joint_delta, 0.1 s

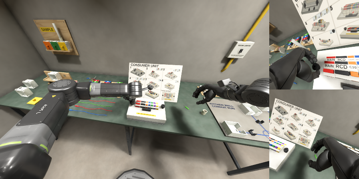R joints 94 75 -87 117 74 -53 56, 479 -265 217, 9 34 -94, 100 -1 9, 31, tips 15 24 124, 23 70 125, 6 70 125, -10 40 65, -21 39 60. L joints 85 27 -94 100 47 -95 106, 517 112 88, 0 1 -100, -85 -53 0, 30, tips 15 -24 124, 24 -69 125, 7 -69 125, -10 -40 65, -22 -39 59. Torso joints 322. Base. Head 10 39. Camera 87 13 573, 75 13 -65, 17 -99 0

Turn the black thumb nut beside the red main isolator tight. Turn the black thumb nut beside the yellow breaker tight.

R500500500501500500501500t499500500i500500500m500499500r500500500l500500499 L500503499503499504494493t500497500i500504500m500504500r500500500l500500500 B500500500 E500500
